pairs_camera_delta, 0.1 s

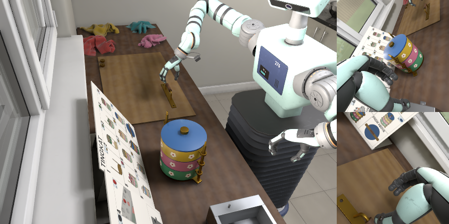R 9 -155 1254, -5 78 62, -90 23 -37, 46, tips 13 10 104, 18 68 105, 3 69 106. L 318 116 720, -13 75 65, 86 41 -31, 38, tips 13 -14 104, 18 -65 105, 4 -65 105. Base. Camera 796, 5 -78 -62

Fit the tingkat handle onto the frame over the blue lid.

R: position x=-2 y=-8 z=+38 rotation rx=+0.1 ry=+5.7 rz=+4.8 grip=+1 thumb thumb_x=+0 thumb_y=-1 thumb_z=+0 index index_x=+0 index_y=+0 index_z=+0 middle middle_x=+0 middle_y=+0 middle_z=+0 | L: position x=+0 y=+0 z=+0 grip=+1 thumb thumb_x=+0 thumb_y=+0 thumb_z=+0 index index_x=+0 index_y=+0 index_z=+0 middle middle_x=+0 middle_y=+0 middle_z=+0 | base forward=+0 left=+0 turn_left=+0.0
